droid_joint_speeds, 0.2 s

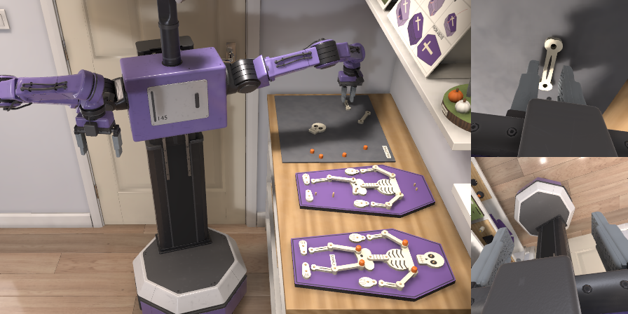R joints 154 73 58 129 76 128 -149, 343 -268 286, 0 0 -100, -38 -93 0, 94. L joints 145 72 -110 68 84 -78 52, -116 761 41, 0 0 -100, 22 97 0, 26. Torso joints 740. Base. Camera 1624 -210 1146, -78 21 -59, 27 96 -1

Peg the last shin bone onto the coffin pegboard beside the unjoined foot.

[0.00, 0.01, 0.00, 0.00, 0.00, 0.00, 0.00, 0.00, -0.01, 0.08, 0.09, -0.04, -0.05, 0.12, -0.03, 0.73, 0.000, 0.000, 0.000, 0.00]
